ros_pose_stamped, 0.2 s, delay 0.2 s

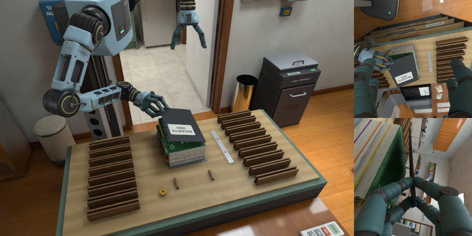R 340 -252 154, 92 -35 -14, 20 14 97, 0, tips 19 -5 130, 19 7 131, -19 7 130, -19 -5 130. L 418 -71 372, 5 -23 -97, 97 23 0, 112, tips 19 66 131, 19 -66 131, -19 -66 131, -19 66 131. Base. Camera 533 -1002 768, -14 75 -65, 99 17 -2
right_pose: {position: {x: 0.3396, y: -0.2521, z: 0.1542}, orientation: {x: 0.575, y: 0.490, z: 0.314, w: 0.575}}
right_gripper: {position: 0.0000}
right_thumb: {thumb_x: 0.0186, thumb_y: -0.0053, thumb_z: 0.1296}
right_index: {index_x: 0.0186, index_y: 0.0066, index_z: 0.1306}
right_middle: {middle_x: -0.0186, middle_y: 0.0070, middle_z: 0.1303}
right_ring: {ring_x: -0.0186, ring_y: -0.0049, ring_z: 0.1302}
left_pose: {position: {x: 0.4182, y: -0.0711, z: 0.3721}, orientation: {x: 0.617, y: 0.779, z: -0.073, w: 0.091}}
left_gripper: {position: 0.1117}
left_thumb: {thumb_x: 0.0186, thumb_y: 0.0661, thumb_z: 0.1310}
left_index: {index_x: 0.0186, index_y: -0.0661, index_z: 0.1310}
left_middle: {middle_x: -0.0186, middle_y: -0.0661, middle_z: 0.1310}
left_ring: {ring_x: -0.0186, ring_y: 0.0661, ring_z: 0.1310}
base: {forward: 0.0000, left: 0.0000, turn_left: 0.000}

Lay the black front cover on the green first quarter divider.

right_pose: {position: {x: 0.3392, y: -0.2522, z: 0.1435}, orientation: {x: 0.574, y: 0.490, z: 0.314, w: 0.576}}
right_thumb: {thumb_x: 0.0185, thumb_y: 0.0218, thumb_z: 0.1115}
right_index: {index_x: 0.0186, index_y: -0.0355, index_z: 0.0929}
right_middle: {middle_x: -0.0186, middle_y: -0.0339, middle_z: 0.0933}
right_ring: {ring_x: -0.0186, ring_y: 0.0349, ring_z: 0.0931}
left_pose: {position: {x: 0.4184, y: -0.0710, z: 0.3720}, orientation: {x: 0.617, y: 0.778, z: -0.073, w: 0.091}}
base: {forward: 0.0001, left: 0.0000, turn_left: 0.000}
